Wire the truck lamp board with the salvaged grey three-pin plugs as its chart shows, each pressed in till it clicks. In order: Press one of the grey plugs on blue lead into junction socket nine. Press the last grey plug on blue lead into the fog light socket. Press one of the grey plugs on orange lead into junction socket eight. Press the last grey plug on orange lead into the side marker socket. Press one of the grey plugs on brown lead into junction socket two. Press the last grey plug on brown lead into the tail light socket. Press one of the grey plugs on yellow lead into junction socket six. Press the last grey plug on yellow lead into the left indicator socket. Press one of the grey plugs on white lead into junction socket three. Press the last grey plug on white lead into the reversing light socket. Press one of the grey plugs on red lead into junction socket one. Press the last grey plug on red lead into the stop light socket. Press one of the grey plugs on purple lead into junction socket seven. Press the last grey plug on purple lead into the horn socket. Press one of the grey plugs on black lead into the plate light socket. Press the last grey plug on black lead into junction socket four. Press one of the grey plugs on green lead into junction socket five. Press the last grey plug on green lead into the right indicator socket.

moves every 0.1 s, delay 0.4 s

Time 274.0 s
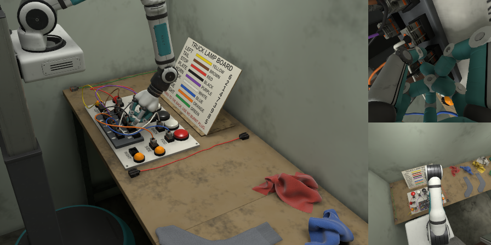C533 R449712577442580482553520418016t500479651i525490608m496494632r492516644l520506593e461563582

R497501498
R497498498m500501500
R497497498
hold
R498498499t500508497r501492497
hold
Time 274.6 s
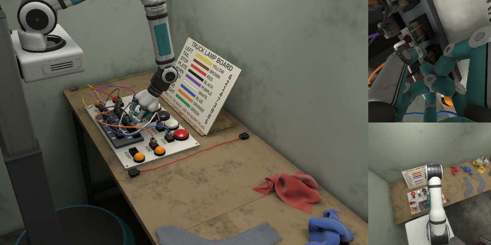C533 R449711577443580482553520418016t500478651i525490608m495494633r492516644l520506593e461563581

hold
Rt500500499r500501500
Rt500500499
Rt500501500r499500500
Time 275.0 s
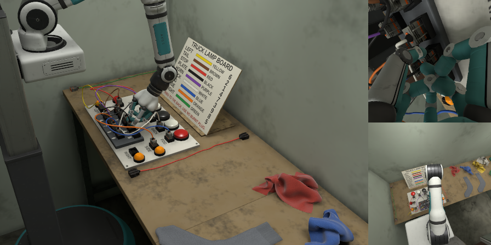C533 R449711577443580482553520418016t500478651i525490608m495494633r493517644l520506593e460562581

Rt500501500r499500500
hold
Rr498500500
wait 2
Rr499500500
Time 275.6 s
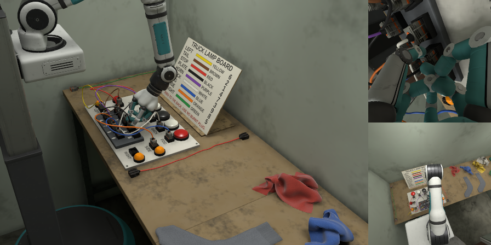C533 R449711577443580482553520418018t500477651i525490608m496494633r492519644l520506593e460561581

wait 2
Rr499501500
R500498499
R501490499
R504479500500500499500
R511468503
R518459506r498500500
R527452508500500501500r498501501
R532447509r498500501
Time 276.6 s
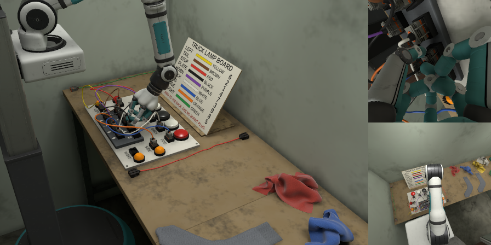C533 R449709577443580482553520418019t500477651i525490608m496494633r490520645l520506593e460560581

R533446511r499499500
R532448515499498501500r499499500
R525457525498491497500
R515470536498483492500r499499500
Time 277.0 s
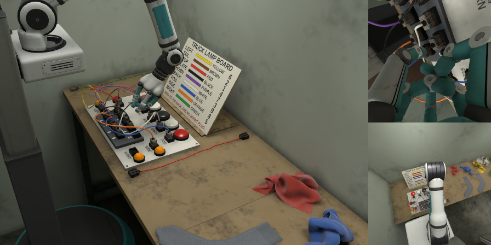C533 R459689580444581483554520418019t500478651i525490608m496494633r489521645l520506593e451545579

R501487545499475485500
R490500550501470480500
R482509554504467480500
R479514557507466481500
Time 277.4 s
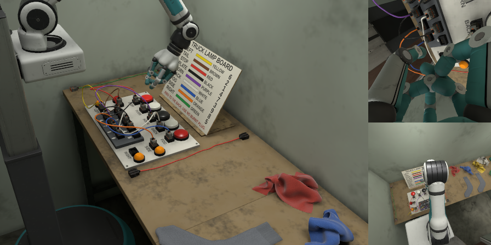C533 R471670587446581478559518421019t500478651i525490608m496494633r488520645l520506593e445538581

R479516556511467483500
R480515555515468485500
R480515554518470489500
R480515555520473492500
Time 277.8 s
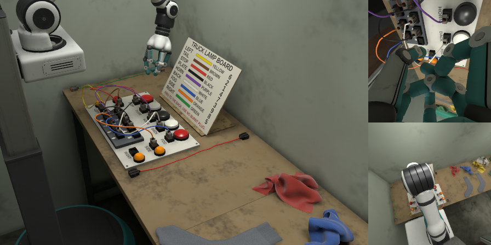C533 R469669608482591463589498454019t500478651i525490608m496494633r487519645l520506593e430531595

R482516555521476496500
R483515552521479499500
R489510535515486500500
R495505516508493501500
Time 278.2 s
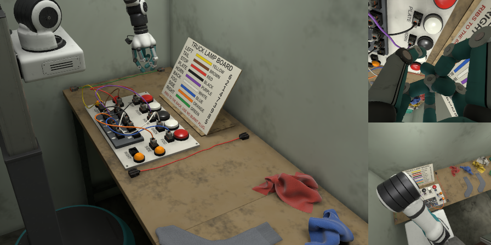C533 R461677634518597483598481498019t500478651i525490608m496494633r487519645l520506593e417528604

R498502508506497501500
R499501506505497501500
R498502506504497501500
R497502507504497501500
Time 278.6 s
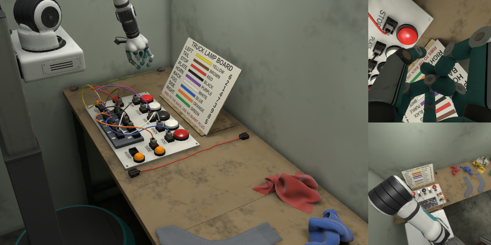C533 R454683658522596516594475523019t500478651i525490608m495494633r487519645l520506593e415531610

R496503507503497501500
R498502506503498501500
hold
hold
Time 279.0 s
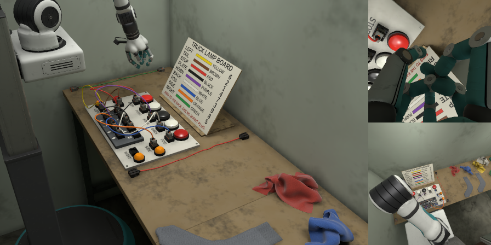C533 R453684661520595523593474525019t500478651i525490608m495494633r487519645l520506593e416532610

R500499498500500500500
hold
R499499499
hold
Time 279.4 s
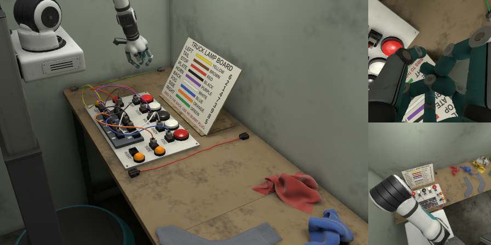C533 R452685664519594527593474526019t500478651i525490608m495494633r487519645l520506593e417533611

hold
R497502510504496500500
R494506523509492502500
R491510532513489504500
R489512538516488505500
R489514540517487507500
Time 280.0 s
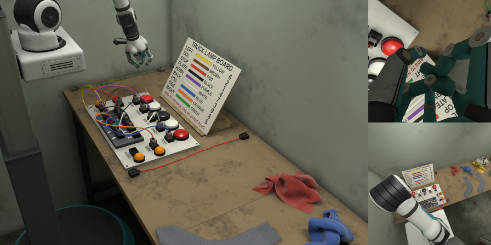C533 R452685664519594527593474527019t500478651i525490608m495494633r487519645l520506593e417533612

R490515540517487508500
R491516540516487509500
R491517541516486510500
R490519540517484511500
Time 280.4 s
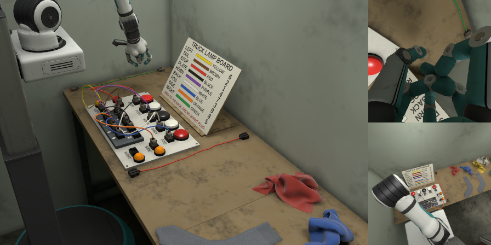C533 R449689679509589545589473535019t500478651i525490608m495494633r487519645l520506593e420540617

R490521538516484511500
R491524536514485509500
R491527533512488507500
R491527524507493504500
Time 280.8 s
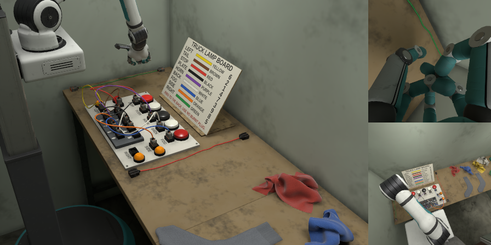C533 R444696698487575564585475547019t500478651i525490608m495494633r487519645l520506593e428556624

R493523516
R496512508502500500500
R498503502
R500499499
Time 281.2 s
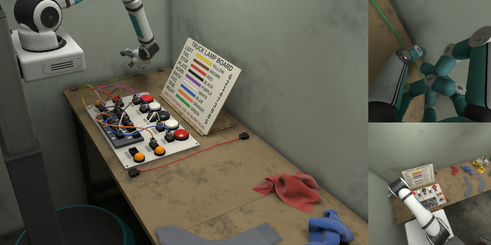C533 R439707715462558572576475560019t500478651i525490608m495494633r487519645l520506593e434581630

hold
Rt500499500
hold
hold
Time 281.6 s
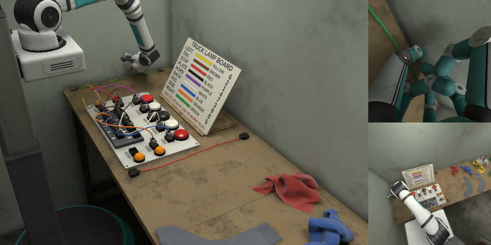C533 R437714719460556573575474561019t500478651i525490608m495494633r487519645l520506593e433590632

Rt500499500
Rt500499500
Rt500499500
Rt500499500
Rt500499500
Rt500499500
Rt500499500
Rt500499500
Rt500499500
Rt500499500
R500500499t500499500
R498507501498500503500t500499500
R497515503496500507500t500499500
R499520500496500507500t500499500
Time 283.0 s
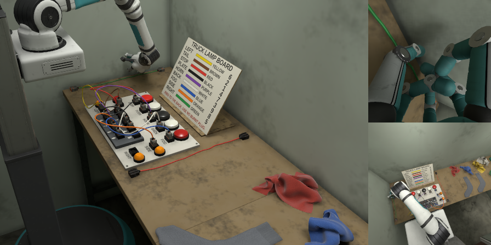C533 R437714719460556573575474561022t500474651i525490608m495494633r487519645l520506593e433590632

R503520494497500505500t500499500
R508512484t500499500
R512503476t500499500
R514500471r499500501
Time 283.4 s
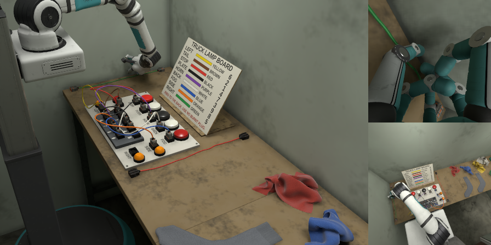C533 R436719720456556571577482562022t500473651i525490608m495494633r487519645l520506593e433595633

R515500470
R515500470
R515500471r498501501
R514500471
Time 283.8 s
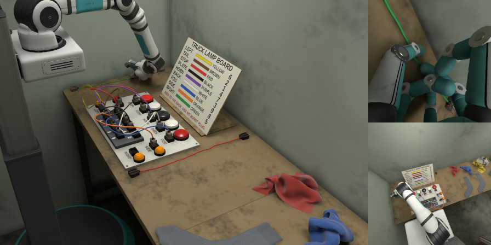C533 R440723713455555570577485562022t500473651i525490608m495494633r490520645l520506593e436600630

R514499471
R513494474t500499500
R510488479
R506480487r498500501
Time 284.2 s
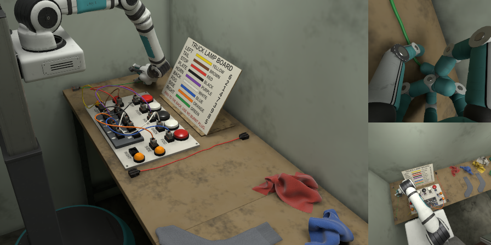C533 R447723701455555570577485562022t500473651i525490608m495494633r491520645l520506593e442597625

R503476493
R501483497r498500501
hold
hold
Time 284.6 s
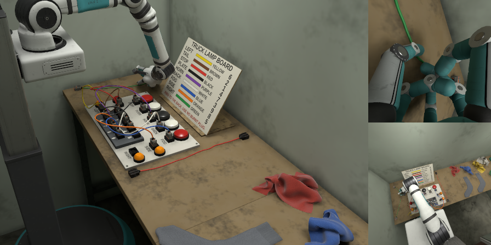C533 R452720692455556570577485562023t500472651i525490608m495494633r489520646l520506593e448593619

Rr499499500
R500497499501502500500
R501491502501510501500
R503485505502520502500
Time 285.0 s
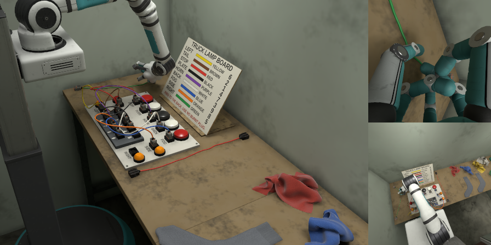C533 R452714691455556570577485562024t500472650i525490608m495494633r487520647l520506593e448587618

R505481508502526501500
R505479509500528499500
R506481510499527497500
R507486512498526495500
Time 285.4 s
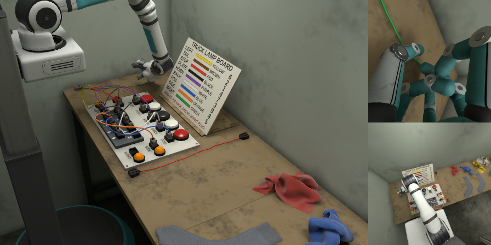C533 R453712692462554575584485553024t500472650i525490608m495494633r486520647l520506593e448585618

R508490514498525495500
R508495515497525495500
R510505518497524495500
R511515521497523495500
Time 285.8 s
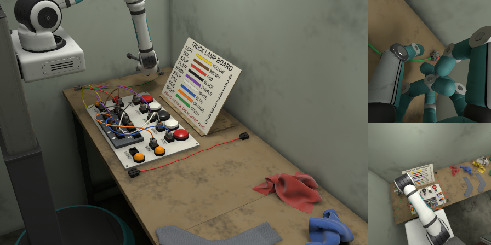C533 R457704697496555583597483516024t500472650i525490608m495494633r486520647l520506593e441573622

R510522518498515497500
R507523513
R505515507
hold
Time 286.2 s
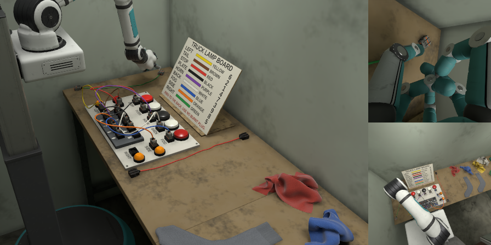C533 R463705704529558576595476481024t500472650i525490608m495494633r486520647l520506593e429570630

hold
hold
Rt500499500
hold
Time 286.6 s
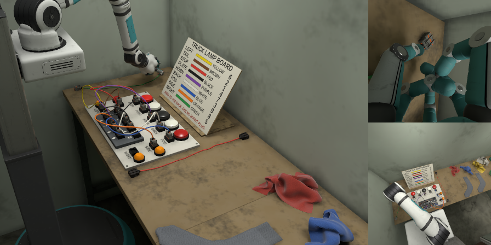C533 R466713710537558572593474473024t500472650i525490608m495494633r486520647l520506593e426580635

Rt500499500
Rt500499500
Rt500499500
Rt500499500
Rt500499500
Rt500499500
Rt500499500
Rt500499500
Rt500499500
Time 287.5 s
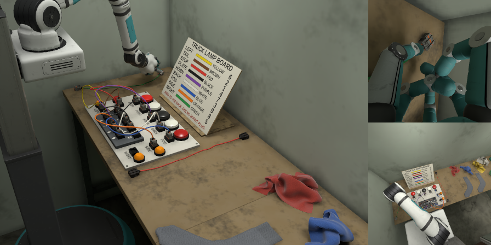C533 R466713710537558572593474473025t500470650i525490608m495494633r486520647l520506593e426580635

Rt500499500
R500500500t500495497
R502506506501499500500t500496497
R505512512502497500500t500498497
R507514516502496500500
R508514516502496500500
R507511515
R506508513501499500500
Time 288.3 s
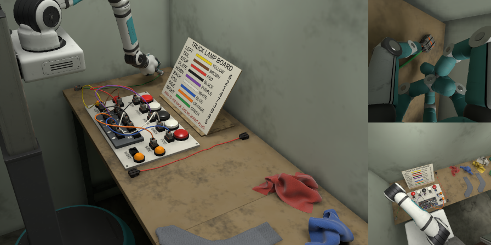C533 R466715712536558573593475474028t500465648i525490608m495494633r486520647l520506593e426582636

R503503508
hold
hold
R500498499
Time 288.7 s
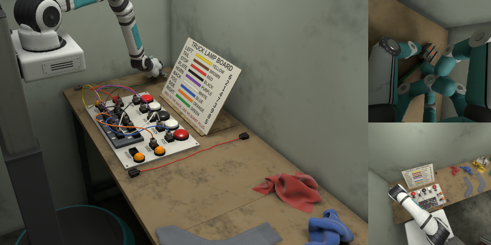C533 R470721719533556576594475478028t500466647i525490608m495494633r486520647l520506593e428592636

Rt500510500r505493500
Rt500511503r508488494
Rt500514501r510486491
Rt500517497r510487491
Rt500521494r508486490
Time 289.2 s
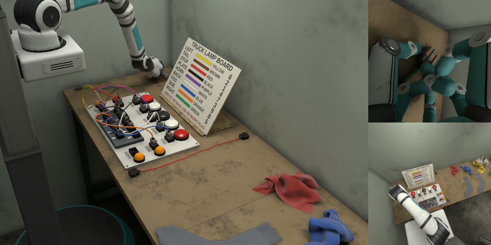C533 R470722721533556576594475478028t500466647i525490608m495494633r486520647l520506593e428594636

Rt500523492r506485490
Rt500525489r504483489
hold
Rt500522489r505480488
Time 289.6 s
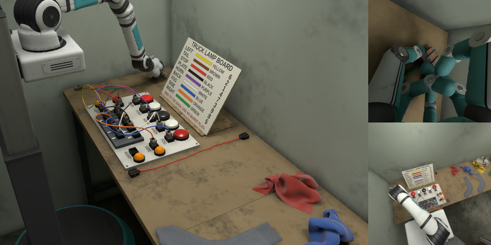C533 R470722721533556576594475478016t500474651i525490608m495494633r494513644l520506593e428594636

Rt500520490r506478487
hold
hold
R499496498
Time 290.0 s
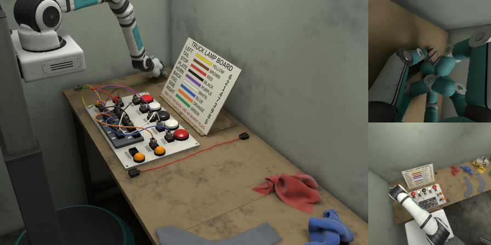C533 R470722721533556576594475478015t500480651i525490608m495494633r494518645l520506593e428594636

R499493498
R498489497
R496485495499500501500
R494479494499500502500
R492476493498500503500
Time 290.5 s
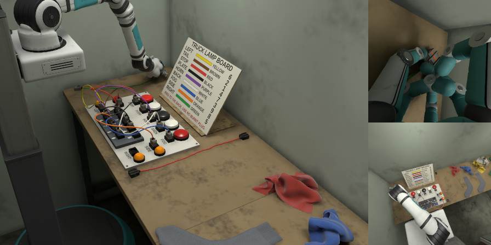C533 R470722721533556576594475478015t500480651i525490608m495494633r494518645l520506593e428594636

R490472492498500504500
R487468491497501505500
R483465488497501506500
R481461487497501507500
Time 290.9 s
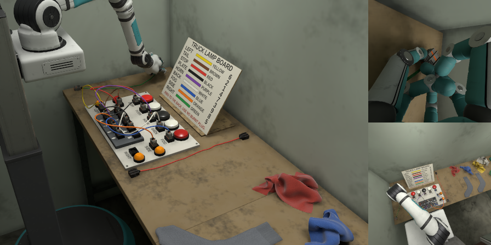C533 R469715719532557576595476478015t500480651i525490608m495494633r494518645l520506593e427587636

R478456486496501508500
R475452485496502508500
R472448482496502508500
R469445481496502508500
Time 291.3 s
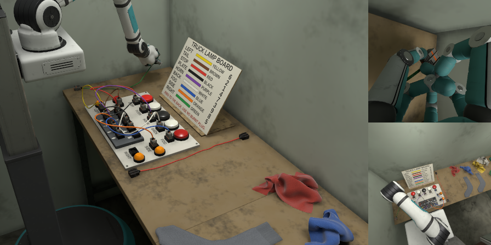C533 R463702715528562573596483478015t500480651i525490608m495494633r494518645l520506593e424570633

R466443480496503508500
R464442479496504508500
R461442478496504507500
R460442478497504507500
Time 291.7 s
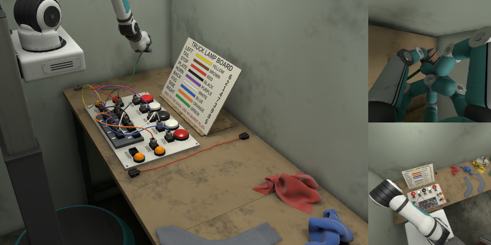C533 R452682709522569569597493476015t500480651i525490608m495494633r494518645l520506593e417547625

R461443478498503505500
R464444479499503503500
R469445482500504502500
R474446485501504501500
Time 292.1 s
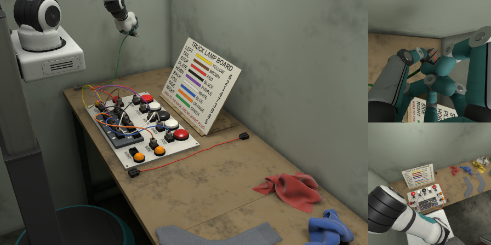C533 R436658700518575564596502471015t500480651i525490608m495494633r494518645l520506593e403525608

R481447487503503499500
R487447489504503498500
R495447493505504497500
R501448496505504496500
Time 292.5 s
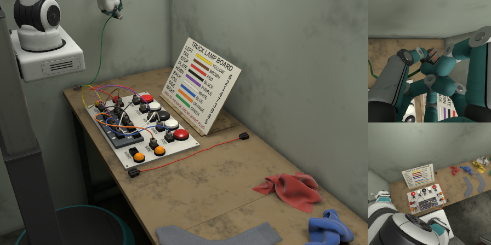C533 R421633691518576562594506465015t500480651i525490608m495494633r494518645l520506593e389512584

R509449498505504496500
R515450499505504496500
R522453498505505496500
R529458497504505496500
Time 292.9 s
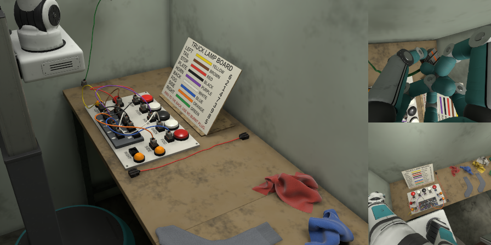C533 R415610687523572565592506461015t500480651i525490608m495494633r494518645l520506593e382508563

R536462495503505495500
R542465493502505495500
R547470490502506495500
R550474487501506495500
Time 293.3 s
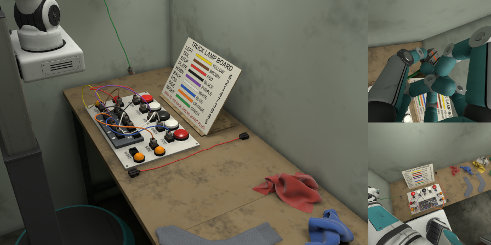C533 R422588686532565569589503455015t500480651i525490608m495494633r494518645l520506593e379508551

R552477483500506496500
R552481479500506496500
R552485473500506496500
R551489468500507497500
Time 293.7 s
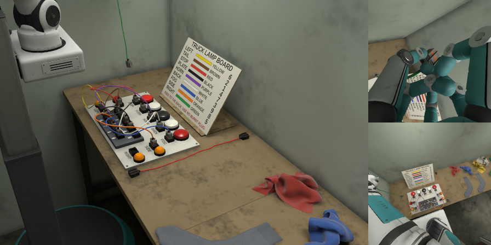C533 R442572683543560568585498448015t500480651i525490608m495494633r494518645l520506593e377509550

R550492462500508498500
R548496457499508499500
R547500451498508499500
R545503446498508500500
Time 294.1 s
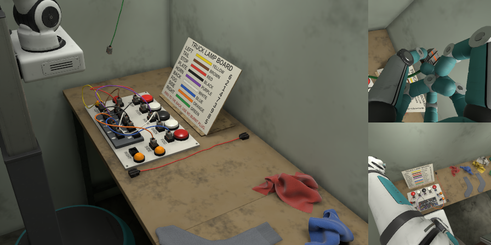C533 R462565675550558564581494442015t500480651i525490608m495494633r494518645l520506593e376509551

R543505443498508500500
R541506441497508501500
R539506439497508501500
R537506438497507501500
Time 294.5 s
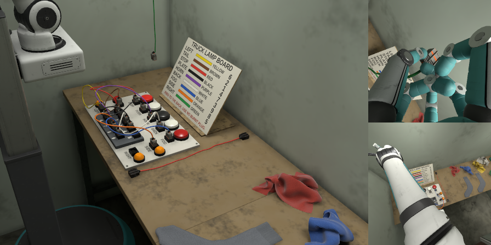C533 R486563654559558557573492432015t500480651i525490608m495494633r494518645l520506593e373508554

R535506437498505502500
R534506437498504502500
R531506435499504502500
R527506434
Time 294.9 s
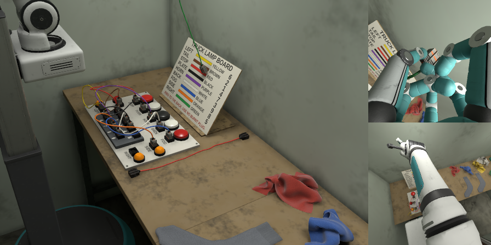C533 R502565632563560549566491426015t500480651i525490608m495494633r494518645l520506593e373508556

R521507434
R515508435499500501500
R508510435500499501500
R504510436501498500500
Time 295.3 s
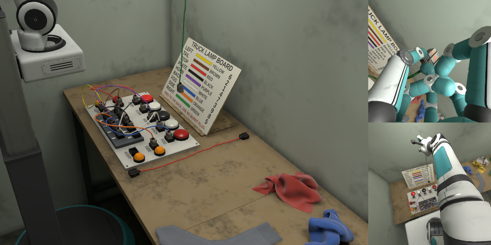C533 R519568600564563544562492422015t500480651i525490608m495494633r494518645l520506593e381508560

R498511437501497499500
R493513439500497498500
R489513441501498498500
R486513444501498498500
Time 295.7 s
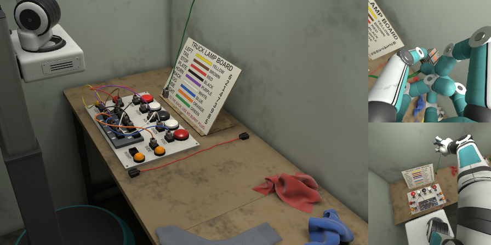C533 R524572575563564545563493422015t500480651i525490608m495494633r494518645l520506593e386508560

R484513449501497498500
R482513454501497498500
R480512459501498498500
R479512464501499498500
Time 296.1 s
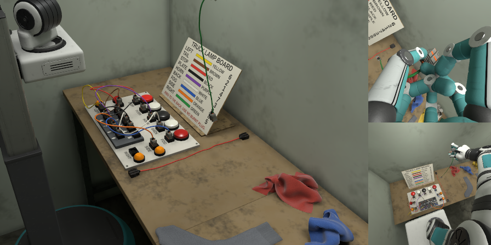C533 R521578545563561549566492425015t500480651i525490608m495494633r494518645l520506593e394509554

R478511469501499499500
R477511473501499500500
R479509478501499500500
R482508482
